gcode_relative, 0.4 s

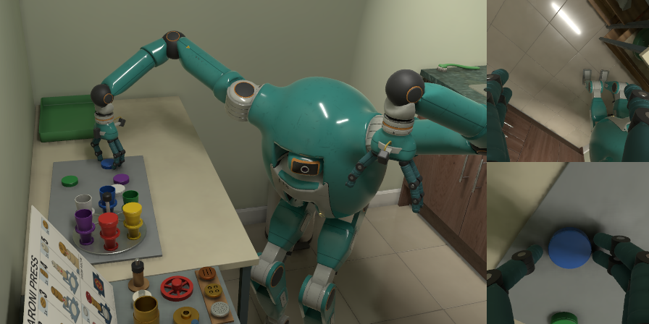R 318 -617 788, -1 0 -100, 0 100 0, 57, tips 0 -38 145, 12 37 147, -12 37 147. L 446 341 1092, 0 0 -100, 0 -100 0, 126, tips 0 75 145, 12 -74 147, -12 -74 147. Base. Camera 1442 591 1692, -75 -45 -49, -54 84 5

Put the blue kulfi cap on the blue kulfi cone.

T1 G91 G1 X-0.1 Y0.0 Z-0.6 A0.0 B0.0 C0.0 S41.5
T1 M100 (thumb) 0.0 6.3 0.1
T1 M100 (index) 0.0 -6.1 0.0
T1 M100 (middle) 0.0 -6.4 0.1
